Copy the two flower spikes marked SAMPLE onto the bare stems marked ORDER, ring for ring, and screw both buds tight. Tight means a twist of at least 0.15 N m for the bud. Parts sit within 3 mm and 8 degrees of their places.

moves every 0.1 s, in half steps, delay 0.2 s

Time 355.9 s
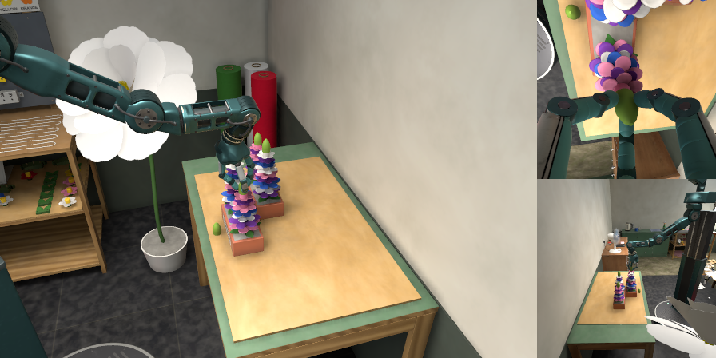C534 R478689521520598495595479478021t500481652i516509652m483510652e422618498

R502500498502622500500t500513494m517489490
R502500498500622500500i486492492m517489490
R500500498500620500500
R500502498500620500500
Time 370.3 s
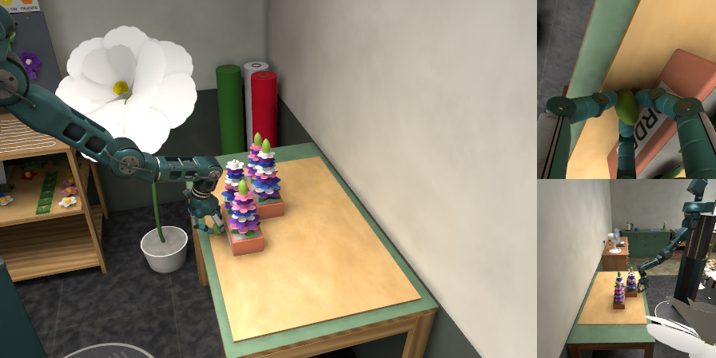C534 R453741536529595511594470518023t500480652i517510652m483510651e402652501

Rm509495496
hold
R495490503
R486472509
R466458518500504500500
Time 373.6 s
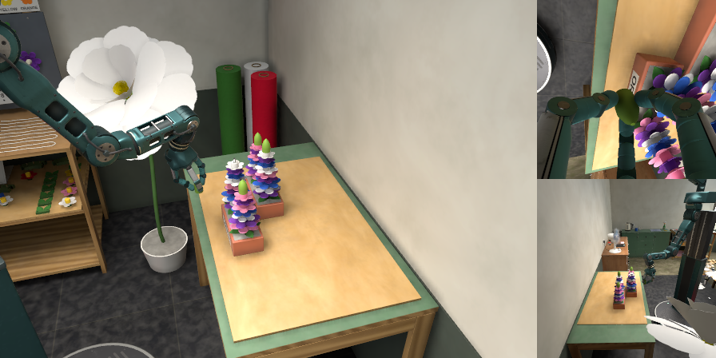C534 R441703548533594502594467489022t500481652i516510652m483510652e388643501

R564406548502556502500
R571408541502552502500
R579412522502544502500
R582418500502532502500
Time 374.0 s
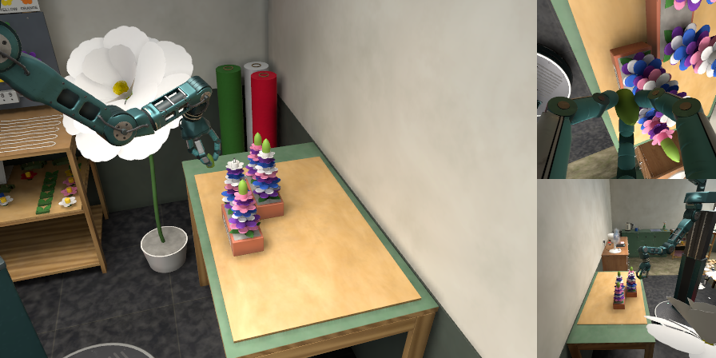C534 R452685557530595490583469453022t500481652i516510652m483510652e398633510

R574442468502518500500
R558472446500504500500
R535506450t500508497i490493495m510493495
R516522471500496498500i491494495m509494495
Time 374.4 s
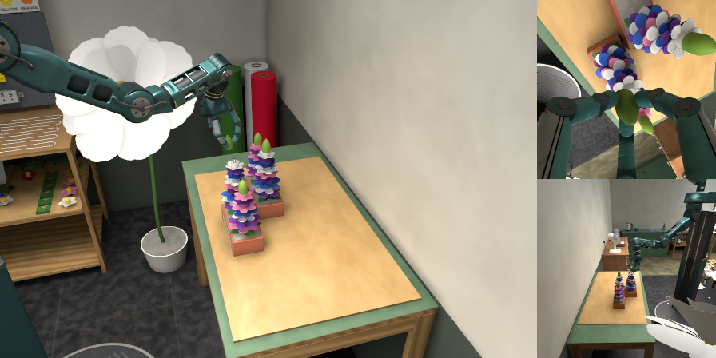C534 R467671555526595485572470438022t500481652i516510652m483510652e411619515

R502522488i491494495m509494495
Ri491493495m509494495
R500502502i491493495m509494495
Ri491493495m509494495
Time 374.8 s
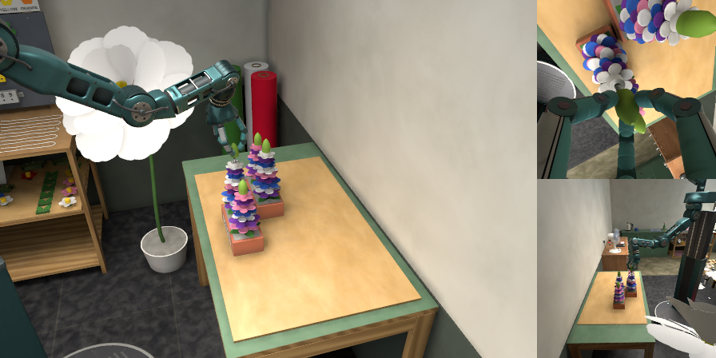C534 R471674549527595485573470439022t500481652i517510652m483510652e413620511

Ri491493495m509494496
R500502500500500502500i491493495m508494496
R500506500501500504500i491493495m508494496
R500508502501500504500i491493495m509493495
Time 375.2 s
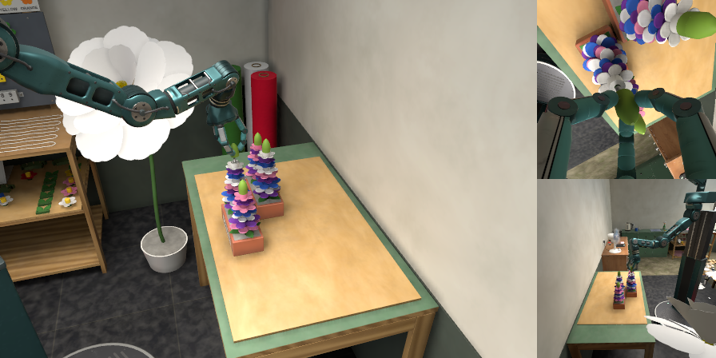C534 R471674550527595485573470439022t500481652i516510652m483510651e413620511

R500510500501500504500i491493495m509493495
R500508500501500504500t500508496i491493495m509493495
R500508498501500504500i491493495m508493496
R500510500i491493495m508493496
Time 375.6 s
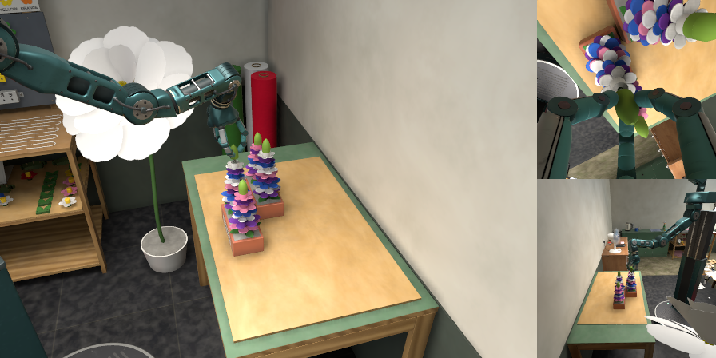C534 R471676550524596486574473439022t500481652i516510652m483510651e414618511

R500510500i491493496m508493496
R500510500i491493496m509493496
R500508500i491493496m509493496
R500506500i491493495m509493496
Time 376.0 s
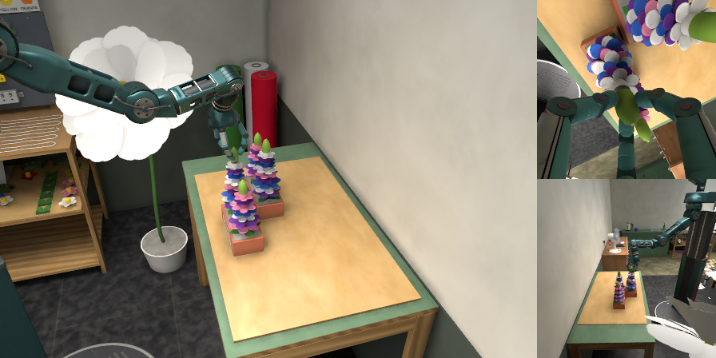C534 R471678550522596486575474439022t500481652i516510652m483510652e415617511

Ri491493495m509493496
Ri491493495m509493495
Ri491493495m509493495
Ri491493495m509493495
Ri491493495m508493496
R500500500500512500500i491493495m508493496
R500500500500534500500i491493495m508493495
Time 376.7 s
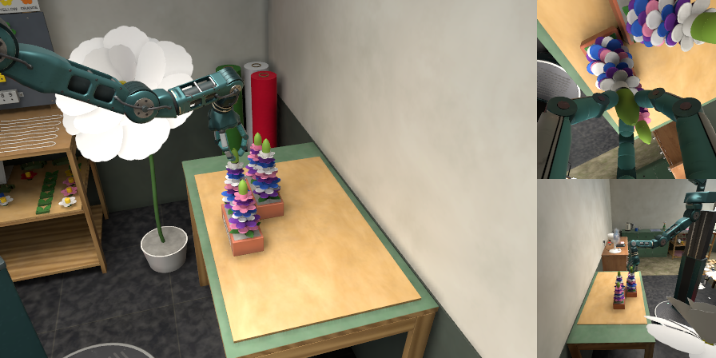C534 R471679550522596486575474439022t500481652i517510652m483510652e415617511

R502500502500562500500i491493495m508493495
R502500502500584500500i490493495m509493495
R504500501500596500500t500510496i488492494m511492494
R504500501500600500500t500508497i490493495m509493495
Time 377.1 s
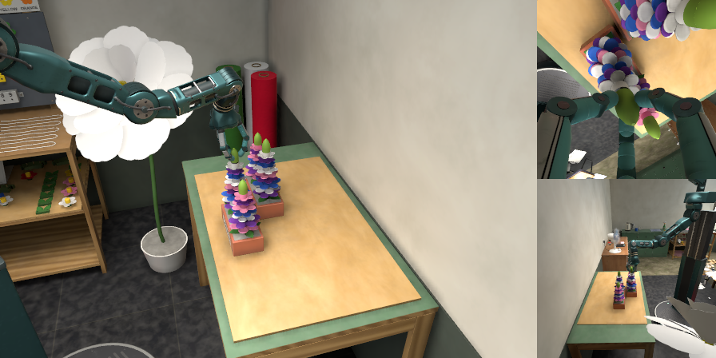C534 R471679550519596481559474423022t500481652i517510652m483510652e415618511

R502500500500602500500t500510496i488492494m511492494
R502500500500604498500t500511495i487491493m513491493
R502502498500602498500t500512495i486490492m513490493
R502500498500602500500i486490492m513490493
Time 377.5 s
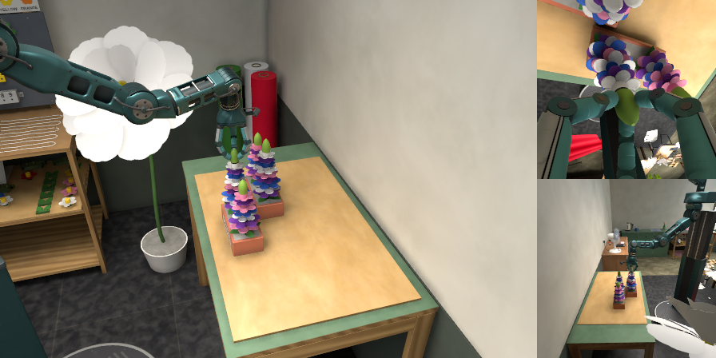C534 R471679550502596474495474404022t500481652i517510652m483510652e414618512

R502500500500580500500i486490493m513490493
R500502500498542500500i486491493m513490493
Ri486490492m513490492
Ri486490492m513490493
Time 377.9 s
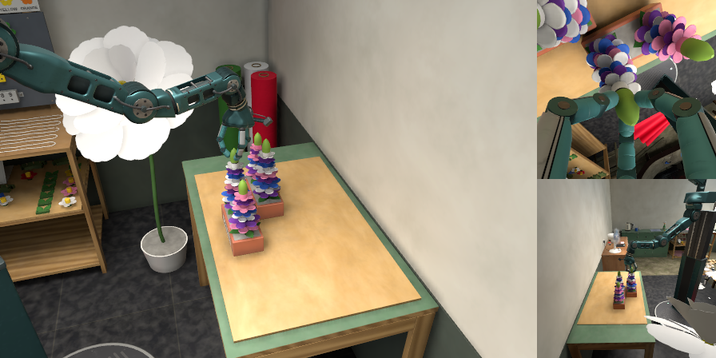C534 R472679550485597479435474428022t500481652i516509652m483510652e414618512

Ri486490492m513490493
Rt500506498i493495497m507495497
R500500500500498500500t500499500i499500500m501500500
R498500500502486500500i501500500m499500500
R498502500502464500500t500498500i501501500m499501500
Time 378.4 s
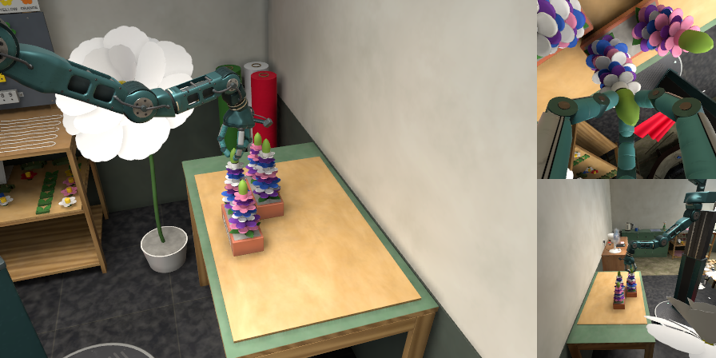C534 R472679550484596479432474432022t500481652i517510652m483510652e414618513

R498502500504436503500t500498500i502501500m498501500
R496502499505410503500t500498500m497501500
R498500502505394503500t500498500i502501500
R498500500504390503500
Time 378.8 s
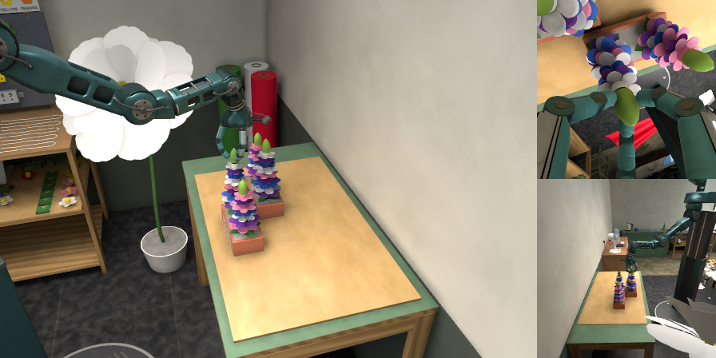C534 R471679550489597477451474417026t500478652i519511653m481511652e414619512

R498498500502388500500
R496500499500386500500t500499500i501501500
R498500500500386500500m499500500
R498500498500388500500t500499500i501501500
